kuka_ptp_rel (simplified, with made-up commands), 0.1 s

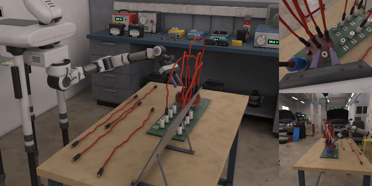R joints -79 91 72 83 75 67 24, 825 290 966, 62 -30 -72, -45 -89 -1, 27. Torso joints 519. Base. Camera 1331 -1377 1566, -38 86 -35, 91 41 0

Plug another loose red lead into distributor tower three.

PTP_REL {A1 0.75, A2 0.08, A3 -0.28, A4 -1.03, A5 -1.47, A6 2.66, A7 3.43}
